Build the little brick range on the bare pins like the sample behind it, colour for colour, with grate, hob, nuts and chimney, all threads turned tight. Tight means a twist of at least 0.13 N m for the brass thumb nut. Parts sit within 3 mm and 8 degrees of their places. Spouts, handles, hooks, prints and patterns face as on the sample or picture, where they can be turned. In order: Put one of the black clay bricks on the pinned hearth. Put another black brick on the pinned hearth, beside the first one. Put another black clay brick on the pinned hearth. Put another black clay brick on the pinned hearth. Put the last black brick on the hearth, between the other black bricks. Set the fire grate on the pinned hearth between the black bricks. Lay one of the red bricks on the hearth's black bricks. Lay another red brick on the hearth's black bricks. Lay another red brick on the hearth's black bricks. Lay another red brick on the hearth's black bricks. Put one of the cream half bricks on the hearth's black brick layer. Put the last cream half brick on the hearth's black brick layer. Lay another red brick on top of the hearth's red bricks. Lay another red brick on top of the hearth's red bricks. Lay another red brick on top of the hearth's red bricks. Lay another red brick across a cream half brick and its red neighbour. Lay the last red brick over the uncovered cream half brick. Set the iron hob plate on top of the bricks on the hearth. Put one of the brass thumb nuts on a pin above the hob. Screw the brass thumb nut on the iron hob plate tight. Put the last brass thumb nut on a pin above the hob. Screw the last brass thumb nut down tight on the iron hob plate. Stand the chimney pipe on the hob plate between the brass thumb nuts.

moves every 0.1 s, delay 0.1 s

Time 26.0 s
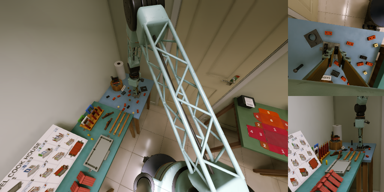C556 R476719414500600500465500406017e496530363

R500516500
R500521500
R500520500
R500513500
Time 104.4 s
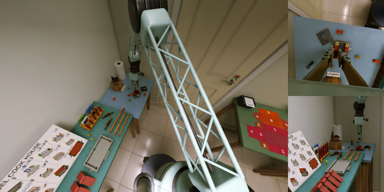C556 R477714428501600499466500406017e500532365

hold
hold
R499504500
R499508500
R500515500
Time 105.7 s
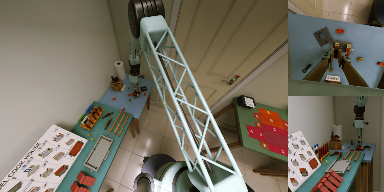C555 R477722428500600500466500406017e499538368

hold
R500502500
hold
hold
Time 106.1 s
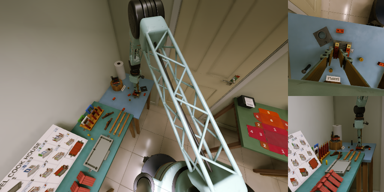C556 R477722428501600500466500406026e499539368

hold
R500498500
R500493500
R500486500500501500500
R502484499500505500500
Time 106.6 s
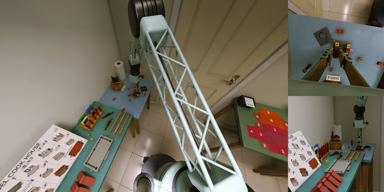C556 R477719428500600500465500406026e499536367

R506487497500512500500
R511492495499520500500
R515495494500529500500
R517499492500534500500
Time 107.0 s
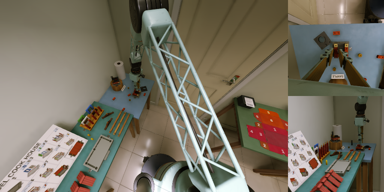C555 R481715427500600500441500419026e502532366

R518501491500537500500
R519500491499538500500
R519500492499538500500
R520500491499538499500
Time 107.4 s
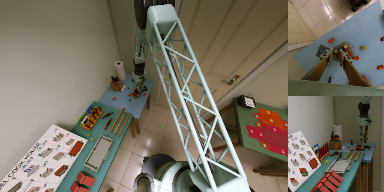C556 R488715423500600500408500461026e507529366

R519500491500538499500
R518505492500537499500
R517513492500534500500
R514519494499528500500
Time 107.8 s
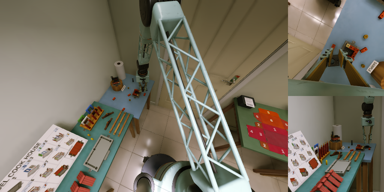C555 R496718420500600500401500513026e511528367

R510517495499519500500
R505511497500510499500
R502507499
hold
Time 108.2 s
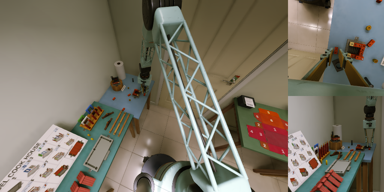C555 R499723418500600500405500531026e512532369

R500501500500500500500
hold
R500500500
hold
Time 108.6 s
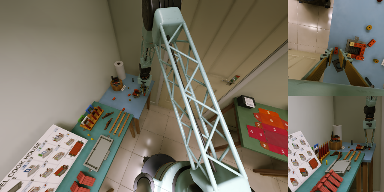C556 R499723418500600500405500531026e512532369

R499503500
R499507500
R500511500
R500514500
R500513500
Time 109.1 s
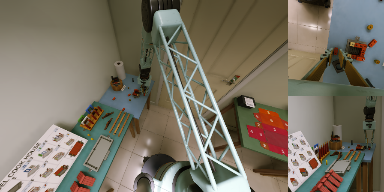C556 R499727418500600500405501531026e511536371

R500509500
R500504500500500500483
R500501500
hold
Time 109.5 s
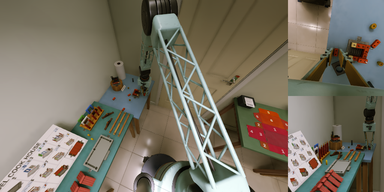C555 R499730418500600499405501531023e511538372

hold
hold
hold
hold
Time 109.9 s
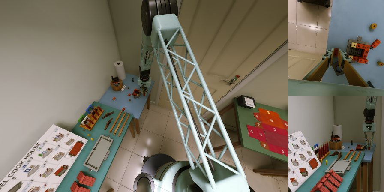C556 R499730418500600500405501531017e511538372

hold
R499495500
R497487501
R488474502
R475462504
R461462506499501500500
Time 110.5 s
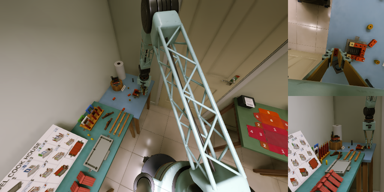C556 R495723419500600500405500531017e509530368

R451474508499502499500
R449490509499502500500
R454499508
R468506506501501501500
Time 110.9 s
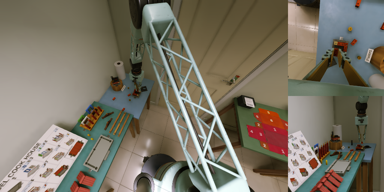C555 R477713422502600499406502534017e497530363

R482511503
R493512501
R498508501
R499504500
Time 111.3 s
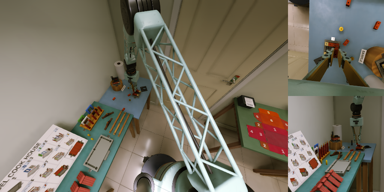C556 R469717423501600499406501534017e493534364

R500501500
hold
hold
hold
R500504500
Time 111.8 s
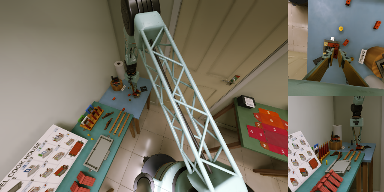C556 R469718423501600500406501534017e493534364

R500509500
R500512500
R500511500
hold
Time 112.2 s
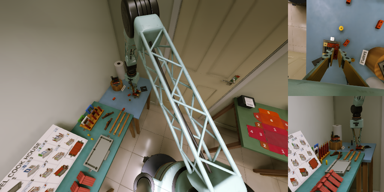C555 R469721423501600499406501534017e493537365

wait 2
R500501500
hold
R500501500500500500510
R500501500500500500509
